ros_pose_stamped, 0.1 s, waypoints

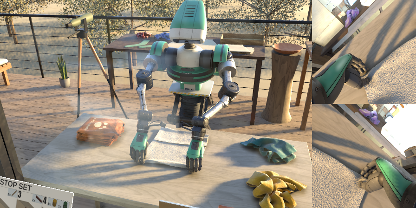R 737 -78 816, -5 0 -100, 100 0 -5, 19, tips 14 29 125, 21 62 126, 4 63 126, -12 64 122, -27 65 109. L 729 168 818, -7 0 -100, -100 2 7, 21, tips 14 -27 125, 21 -63 125, 4 -63 126, -13 -63 122, -27 -66 109. Base. Camera 1861 401 1733, -84 -30 -45, -32 95 -4
right_pose: {position: {x: 0.7369, y: -0.0784, z: 0.8164}, orientation: {x: -0.705, y: -0.709, z: 0.020, w: 0.018}}
right_gripper: {position: 0.0187}
right_thumb: {thumb_x: 0.0143, thumb_y: 0.0288, thumb_z: 0.1250}
right_index: {index_x: 0.0207, index_y: 0.0620, index_z: 0.1256}
right_middle: {middle_x: 0.0040, middle_y: 0.0629, middle_z: 0.1256}
right_ring: {ring_x: -0.0125, ring_y: 0.0636, ring_z: 0.1217}
right_little: {little_x: -0.0272, little_y: 0.0654, little_z: 0.1093}
left_pose: {position: {x: 0.7293, y: 0.1681, z: 0.8179}, orientation: {x: 0.698, y: -0.715, z: -0.023, w: 0.025}}
left_gripper: {position: 0.0210}
left_thumb: {thumb_x: 0.0145, thumb_y: -0.0274, thumb_z: 0.1247}
left_index: {index_x: 0.0209, index_y: -0.0635, index_z: 0.1254}
left_middle: {middle_x: 0.0043, middle_y: -0.0633, middle_z: 0.1255}
left_ring: {ring_x: -0.0129, ring_y: -0.0633, ring_z: 0.1216}
left_little: {little_x: -0.0274, little_y: -0.0657, little_z: 0.1088}
base: {forward: 0.0000, left: 0.0000, turn_left: 0.000}

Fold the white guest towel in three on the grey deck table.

right_pose: {position: {x: 0.7360, y: -0.0794, z: 0.8123}, orientation: {x: -0.703, y: -0.711, z: 0.016, w: 0.013}}
right_gripper: {position: 0.0031}
right_thumb: {thumb_x: 0.0151, thumb_y: 0.0379, thumb_z: 0.1242}
right_index: {index_x: 0.0207, index_y: 0.0537, index_z: 0.1248}
right_middle: {middle_x: 0.0040, middle_y: 0.0552, middle_z: 0.1247}
right_ring: {ring_x: -0.0125, ring_y: 0.0570, ring_z: 0.1217}
right_little: {little_x: -0.0272, little_y: 0.0587, little_z: 0.1093}
left_pose: {position: {x: 0.7268, y: 0.1694, z: 0.8139}, orientation: {x: 0.696, y: -0.718, z: -0.023, w: 0.022}}
left_gripper: {position: 0.0085}
left_thumb: {thumb_x: 0.0155, thumb_y: -0.0334, thumb_z: 0.1247}
left_index: {index_x: 0.0209, index_y: -0.0568, index_z: 0.1254}
left_middle: {middle_x: 0.0043, middle_y: -0.0567, middle_z: 0.1255}
left_ring: {ring_x: -0.0129, ring_y: -0.0567, ring_z: 0.1216}
left_little: {little_x: -0.0273, little_y: -0.0603, little_z: 0.1088}
base: {forward: 0.0007, left: 0.0000, turn_left: 0.000}
